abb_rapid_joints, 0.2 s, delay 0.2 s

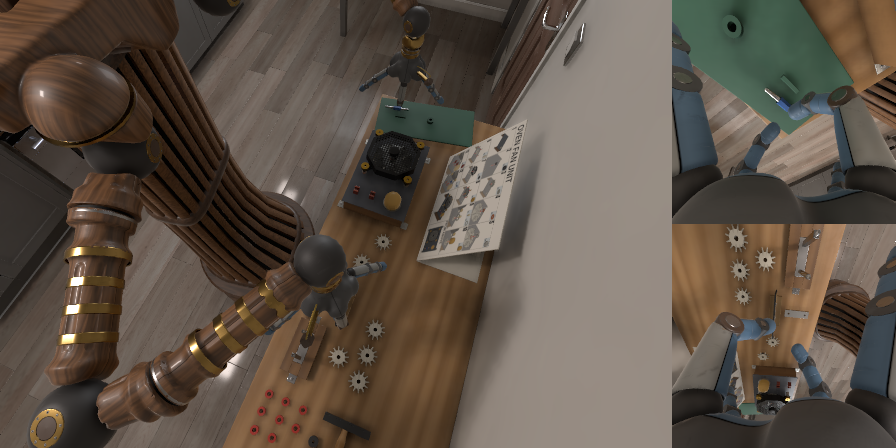R joints 80 85 -86 131 89 -97 -81, 494 -380 1137, 0 0 -100, -67 75 0, 40, tips 0 -30 179, 144 0 159, 0 30 179, -146 0 157. L joints 70 96 -120 108 -88 56 -55, 575 437 946, 0 -10 -99, 0 -99 10, 24, tips 0 22 163, 144 0 159, 0 -22 163, -146 0 157. Torso joints 435. Base. Camera 563 -538 1938, -10 39 -91, 98 22 -2
T_ROB_R: MoveAbsJ [79.9,84.6,-85.7,131.1,88.6,-96.6,-80.9], vmax, fine, tool0;
T_ROB_R: g_MoveTo 40.3;
T_ROB_R: Set_thumb [0.0,-29.9,178.8];
T_ROB_R: Set_index [144.2,0.0,159.3];
T_ROB_R: Set_middle [0.3,30.0,179.0];
T_ROB_R: Set_ring [-146.4,0.0,157.0];
T_ROB_L: MoveAbsJ [70.1,96.4,-120.2,108.5,-88.1,55.9,-55.3], vmax, fine, tool0;
T_ROB_L: g_MoveTo 23.8;
T_ROB_L: Set_thumb [0.0,21.8,162.7];
T_ROB_L: Set_index [144.1,0.0,159.4];
T_ROB_L: Set_middle [0.1,-21.6,163.1];
T_ROB_L: Set_ring [-145.9,0.0,157.3];
Set_torso [434.6];
Set_base [0.0,0.0,0.0];

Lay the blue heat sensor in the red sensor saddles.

T_ROB_R: g_MoveTo 40.2;
T_ROB_R: Set_thumb [0.0,-30.0,178.8];
T_ROB_R: Set_index [146.7,0.0,156.9];
T_ROB_R: Set_middle [0.3,29.8,179.1];
T_ROB_R: Set_ring [-146.5,0.0,156.9];
T_ROB_L: MoveAbsJ [68.5,92.5,-123.4,105.5,-91.5,53.6,-54.1], vmax, fine, tool0;
T_ROB_L: g_MoveTo 24.0;
T_ROB_L: Set_thumb [0.0,22.1,162.7];
T_ROB_L: Set_index [146.2,0.0,157.4];
T_ROB_L: Set_middle [-0.7,-21.9,163.1];
T_ROB_L: Set_ring [-146.2,0.0,157.0];
Set_base [-0.1,0.0,0.0];
